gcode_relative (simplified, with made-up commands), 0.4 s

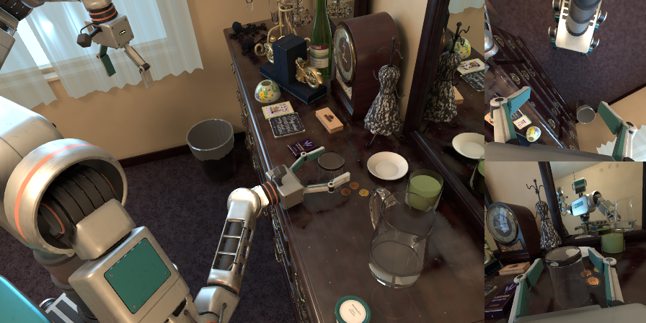R 584 -537 931, 87 -50 0, -50 -87 0, 104. L 419 -16 1168, 0 0 -100, 0 100 0, 144. Camera -95 -849 1705, 52 49 -70, 57 -81 -15

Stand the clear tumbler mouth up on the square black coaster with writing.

T1 G91 G1 X0.9 Y0.0 Z-6.0
T2 G91 G1 X0.0 Y0.1 Z0.0
